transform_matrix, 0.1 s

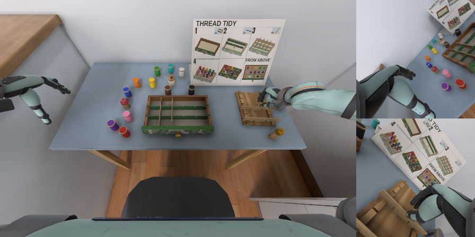R 495 -379 67, 7 0 -100, 100 -4 7, 14, tips 13 26 105, 17 53 106, 3 53 105. L 339 321 258, 0 0 -100, -100 0 0, 81, tips 13 10 103, 18 -89 104, 3 -89 105. Base. Head 0 52. Camera 131 0 532, 52 0 -86, 0 -100 0
right matrix: 0.039 0.997 0.068 0.495 0.999 -0.039 -0.002 -0.379 0.000 0.068 -0.998 0.067; gripper: 0.014; thumb: 0.013 0.026 0.105; index: 0.017 0.053 0.106; middle: 0.003 0.053 0.105
left matrix: 0.000 -1.000 -0.002 0.339 -1.000 0.000 -0.001 0.321 0.001 0.002 -1.000 0.258; gripper: 0.081; thumb: 0.013 0.010 0.103; index: 0.018 -0.089 0.104; middle: 0.003 -0.089 0.105
base: 0.000 0.000 0.000
head: -0.001 0.901

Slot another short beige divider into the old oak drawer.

right matrix: 0.040 0.997 0.068 0.494 0.999 -0.039 -0.002 -0.379 0.001 0.068 -0.998 0.057; gripper: 0.015
left matrix: 0.000 -1.000 -0.002 0.338 -1.000 0.000 -0.003 0.321 0.003 0.002 -1.000 0.258
